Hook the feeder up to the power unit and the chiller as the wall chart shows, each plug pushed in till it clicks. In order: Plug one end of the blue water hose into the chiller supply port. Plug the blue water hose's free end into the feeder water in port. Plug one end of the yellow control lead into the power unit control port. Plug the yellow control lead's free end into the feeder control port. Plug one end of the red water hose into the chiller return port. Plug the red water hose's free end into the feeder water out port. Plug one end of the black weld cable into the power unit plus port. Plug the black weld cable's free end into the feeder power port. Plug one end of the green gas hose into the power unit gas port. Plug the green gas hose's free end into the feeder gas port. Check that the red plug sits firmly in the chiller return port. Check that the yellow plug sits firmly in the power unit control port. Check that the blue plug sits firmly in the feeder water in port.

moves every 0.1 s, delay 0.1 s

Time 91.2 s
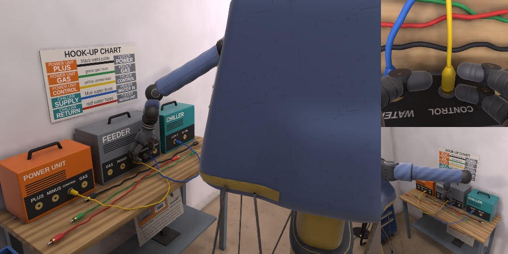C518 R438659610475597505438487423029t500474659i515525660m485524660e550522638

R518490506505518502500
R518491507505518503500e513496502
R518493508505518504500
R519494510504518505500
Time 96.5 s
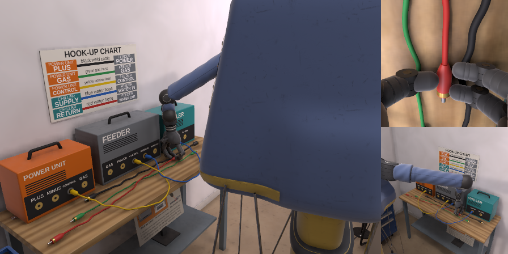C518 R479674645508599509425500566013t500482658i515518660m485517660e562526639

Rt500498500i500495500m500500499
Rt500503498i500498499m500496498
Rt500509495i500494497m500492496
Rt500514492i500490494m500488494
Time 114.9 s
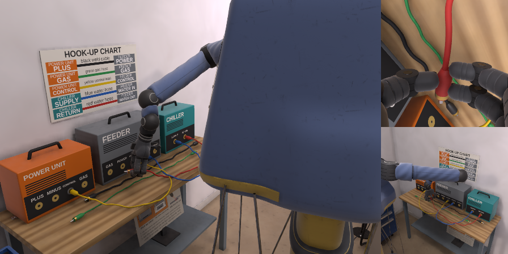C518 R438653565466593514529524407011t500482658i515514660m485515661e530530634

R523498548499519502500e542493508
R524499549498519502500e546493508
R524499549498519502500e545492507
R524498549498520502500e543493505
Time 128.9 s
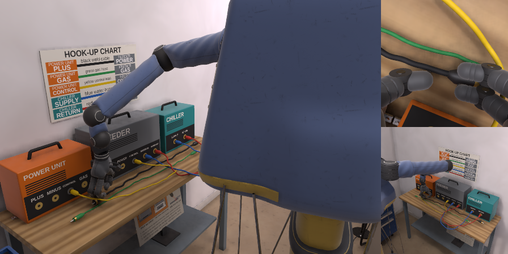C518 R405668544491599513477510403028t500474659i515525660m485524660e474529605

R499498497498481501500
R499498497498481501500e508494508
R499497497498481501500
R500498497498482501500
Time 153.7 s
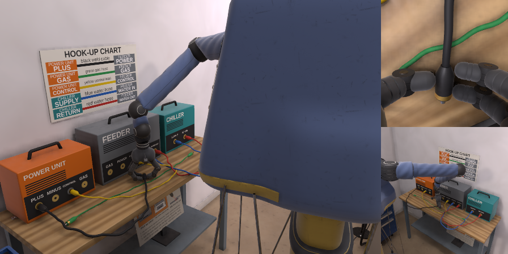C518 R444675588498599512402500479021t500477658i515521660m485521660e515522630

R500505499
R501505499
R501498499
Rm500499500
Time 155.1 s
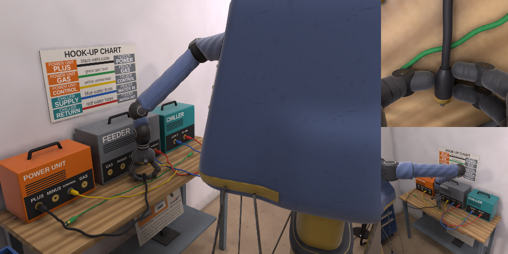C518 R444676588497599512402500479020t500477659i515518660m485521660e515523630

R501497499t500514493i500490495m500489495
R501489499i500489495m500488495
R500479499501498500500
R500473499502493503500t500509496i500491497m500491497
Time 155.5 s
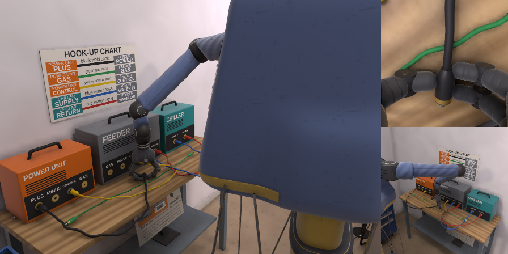C518 R444674588497599512402500479016t500480657i515517659m485520659e516523630

R501471498503487505500e517484507
R503470498504484506500t500510495i500490496m500490496e521483508
R501469498504483506500t500512494i500489494m500489495e523484508
R497468498503483503500t500513493e517484506
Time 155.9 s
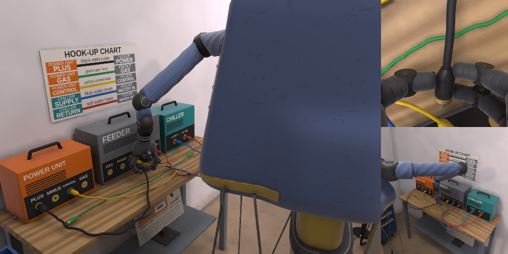C518 R444663588490598515407495464016t500480658i515517660m485520660e522516633

R491470497503482500500e507486504
R481482496502481499500e494490498
R474498495501481498500
R473511498499482495500
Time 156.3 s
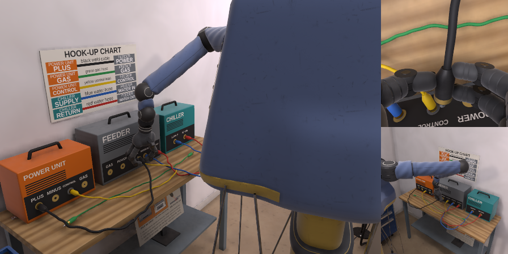C518 R441653587483597515420495441016t500480658i515517660m485520660e525510634

R479518502498484493500
R484518505497486493500
R489516506498488495500
R492513505499492498500e490507496
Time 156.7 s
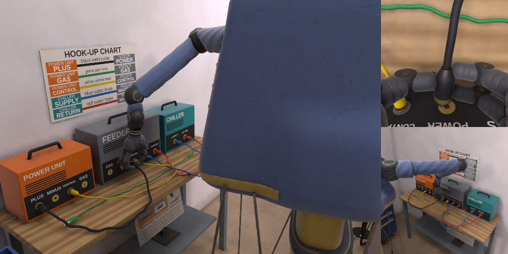C518 R431660588489599509436500423016t500480658i515517660m485520660e515512631

R494511504e493507497
R496506501500499500500e495505498
Re498503499
hold
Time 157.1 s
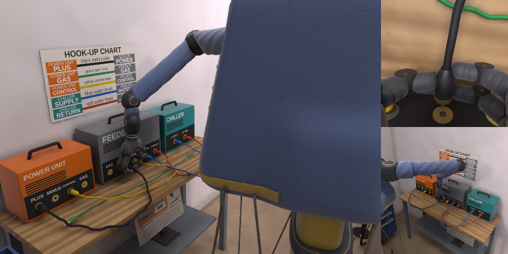C518 R428665590491599507441500419016t500480658i515517660m485520660e511514629

R501498499
hold
R499498500500499500500
R497498502501499501500t500512494i500488493
R495498502501499501500
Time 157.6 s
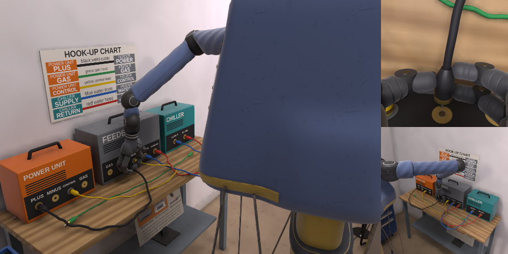C518 R428665590491599507442500419016t500480658i515517660m485520660e511514629

R496499502501498501500
R496498502
R496498503
R495498503
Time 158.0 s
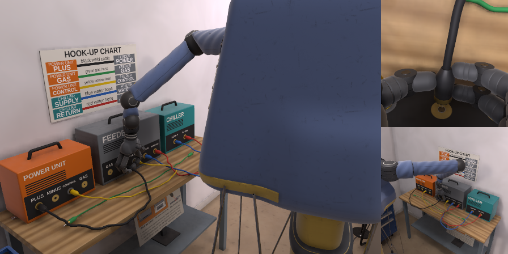C518 R426665592489599508444500417016t500480658i515517660m485519660e511514629

R496498502
R496498502
R496498502
R495498503e495498498
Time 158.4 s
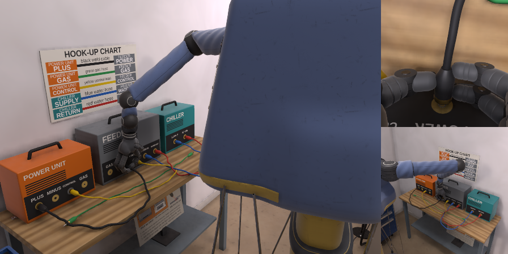C518 R424665593489599508444500417016t500480658i515517660m485520660e510514629

R494498504e495498498
R494498504
R494498504
R493497505
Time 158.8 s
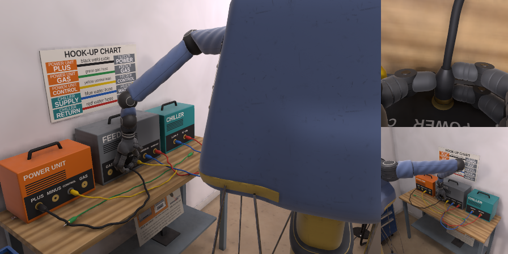C518 R422665594489599508444500417016t500480658i515517660m485520660e508514628

R493498505
R492497505
R490497506i500489495
R501498499
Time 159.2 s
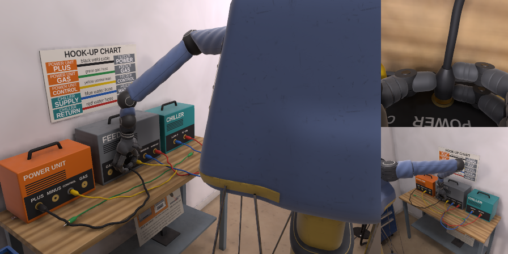C518 R421665595489599508444500417016t500480658i515517660m485519660e508514628

hold
hold
hold
hold
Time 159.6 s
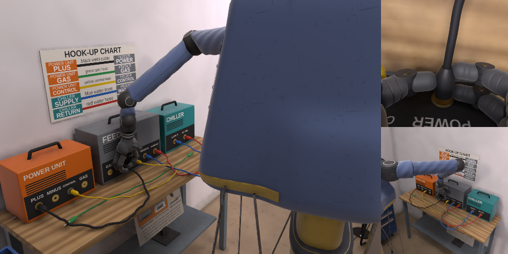C518 R421665595489599508444500417016t500480658i515518660m485519660e508514628

hold
R501497499
R502497498
hold
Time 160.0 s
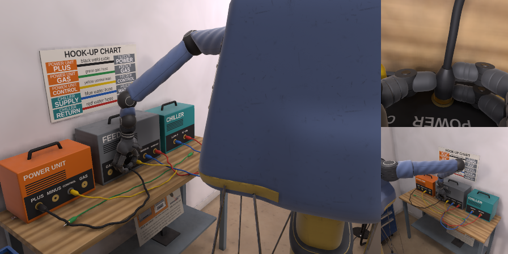C518 R422665595489599508444500417016t500480658i515518660m485520660e508514628

hold
Rt500506496i500494497m500494497
Rt500499500i500499500m500499500
Rt500498500i500501500m500501500
Rt500498500i500503500m500503500
Rt500497500i500504500m500504500
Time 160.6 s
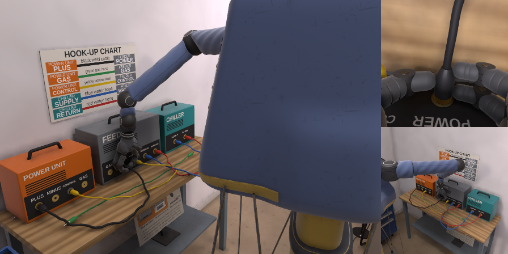C518 R422665595489599508444500417020t500478658i515519661m485521661e508514628

R501499499t500496500i500504499m500504499
Rt500497500i500504500m500502500
hold
hold
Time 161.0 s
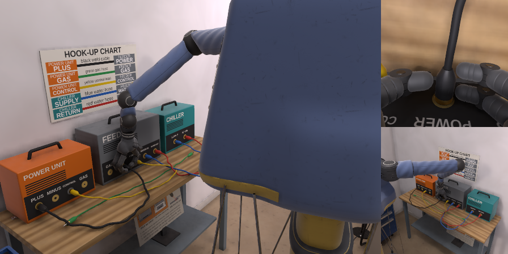C518 R422665595489599508444500417027t500474658i515524660m485525660e509514628

hold
R502494496
R504486492
R505479486501496501500
R503477479502490502500e502487502
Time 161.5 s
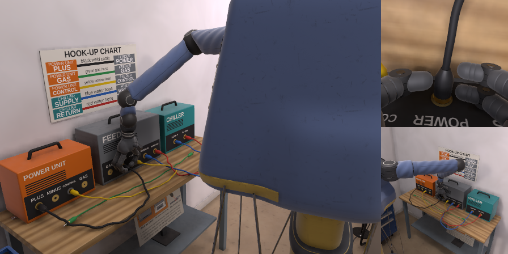C518 R423663593489599508444500417028t500474658i515524660m485525660e509513629

R500480473503486504500e499489500
R495484469505484506500
R493489467506484507500e502512501
R491491468507485508500e500515499
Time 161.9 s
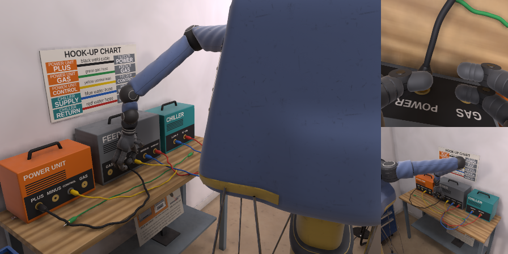C518 R422655583482598510460501409028t500474658i515524660m485525660e509508629

R491496469508486508500
R489497467508485508500
R488497465508484507500
R486498463507483505500e478505488
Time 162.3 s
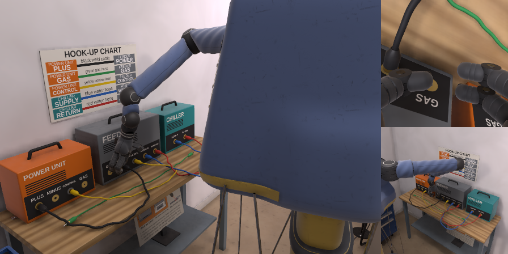C518 R418653571469594515480508402028t500474658i515524660m485525660e506512627

R485498462506483502500e473503485
R483498462505483500500e470500483
R483498462505482499500e471500485
R483499462505482499500e471501483
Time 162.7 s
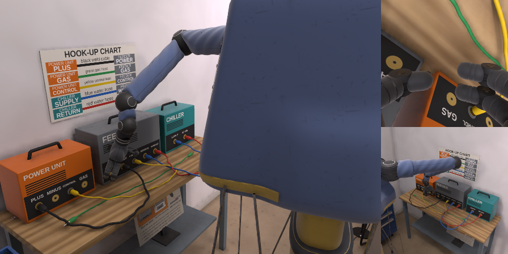C518 R411653556462591514503517402028t500474658i515524660m485525660e494513621

R484499462504482499500e473500482
R484498462504482499500e472497480
R484498462504482499500
R484499462504482498500
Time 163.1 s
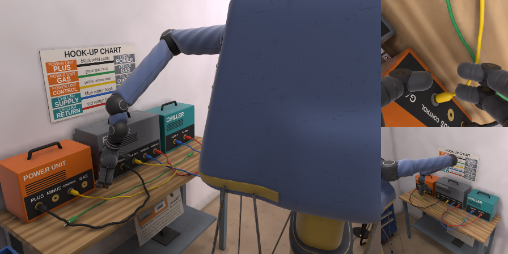C518 R403653540460591510529523407028t500474658i515524660m485525660e481512612

R484499464503482496500
R485499467502483494500e474494478
R486501470500484491500
R486502472499485490500
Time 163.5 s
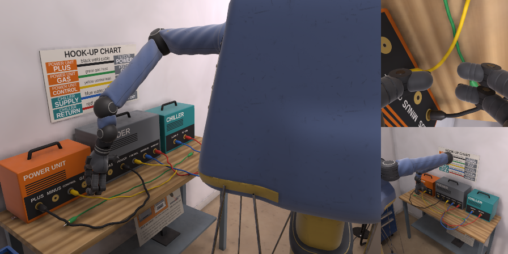C518 R397653526464593504553525419028t500474658i515524660m485525660e469511603

R487503474498485489500
R488506475498485488500
R488509475497486488500e477504474
R488512475497485489500e475506473
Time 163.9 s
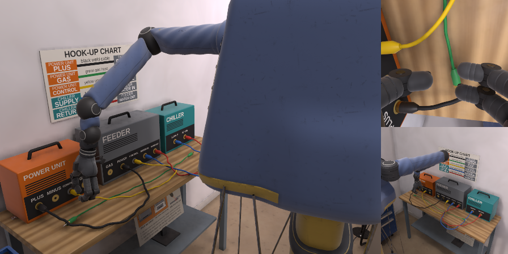C518 R391656515479598496573513433028t500474658i515524660m485525660e460510593

R489515479498485492500e478509472
R492517483499487495500
R495518487499490497500
R498517492500495499500
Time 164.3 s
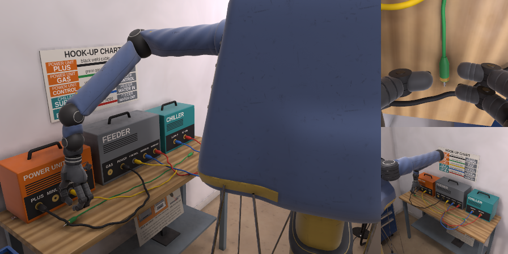C518 R387662506493599490586501449028t500474658i515524660m485525660e451513582

R498510495500498500500
R500504497
hold
hold
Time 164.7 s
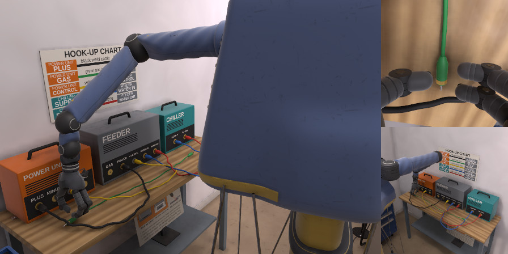C518 R386667504495599489589500453028t500474658i515524660m485525660e448516579

R500499499
R500501499496500499500
R499502500492500498500
R499504502491500498500
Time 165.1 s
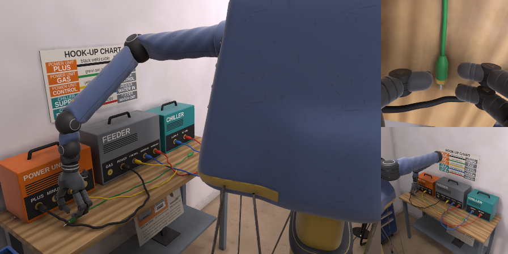C518 R386668503495599487589498454028t500474658i515524660m485525660e449517579

R499504501491500498500
R500505499494500498500
R500505499
R501504497
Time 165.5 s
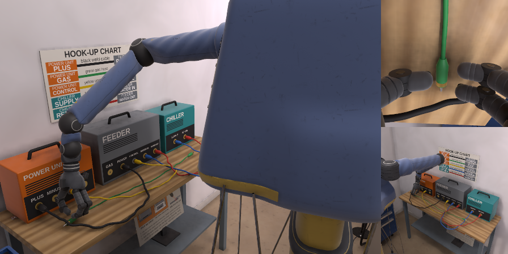C518 R386670504499597476588490454028t500474658i515524660m485525660e453522584

R501505499
R501505499
R501505499
R501505499
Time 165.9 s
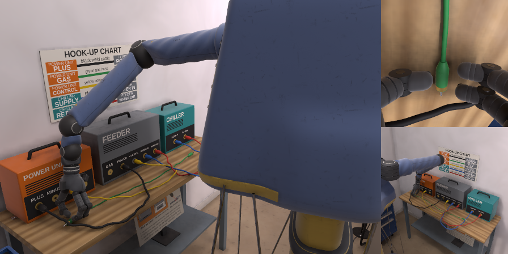C518 R386672504499597476588490454028t500474658i515524660m485525660e453524584

R500505499
R500505499
R501504499
R501504499
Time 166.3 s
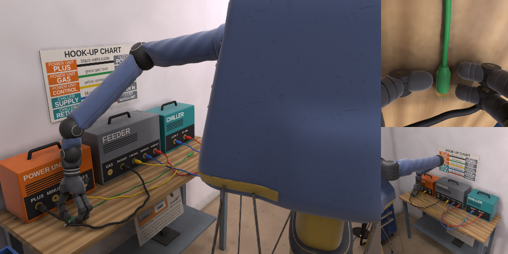C518 R386675504499597476588490454028t500474658i515524660m485525660e453525583

R501499499t500500501
R501498499
hold
hold
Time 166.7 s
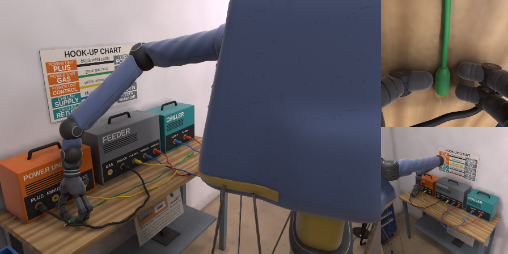C518 R386675504499597476588490454028t500474658i515525660m485525660e453526583

Rt500499501
hold
Rt500503500i500496500m500496500
Rt500505500i500495500m500495500
Ri500495500m500495500
Rt500503500i500495500m500495500
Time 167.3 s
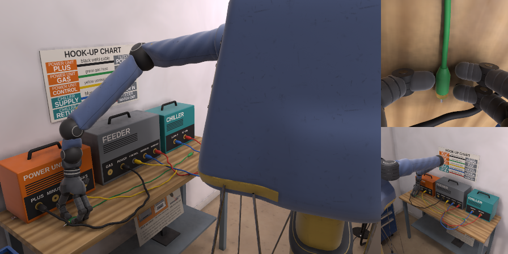C518 R386675504499597476588490454021t500478659i515521660m485521660e453526583

Rt500503500i500495500m500495500
Rt500503500i500495500m500495500
Rt500504500i500495500m500495500
Rt500499500i500495500m500499500
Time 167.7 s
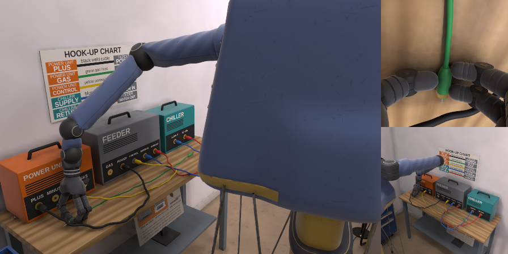C518 R386675504499597476588490454013t500481659i515516660m485516661e453526583

Rt500501498i500499499m500498498
Rt500507495i500495497m500494496
Rt500513493i500492495m500490495
Rt500514493i500490495m500489495
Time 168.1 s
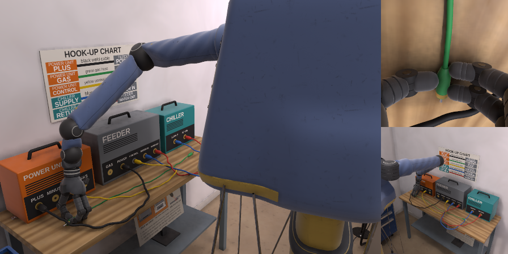C518 R386675504499597476588490454010t500482658i515514659m485514659e453526583

Ri500489494m500488494
Rt500510495i500491496m500490496
Rt500509496i500493497m500491496
hold
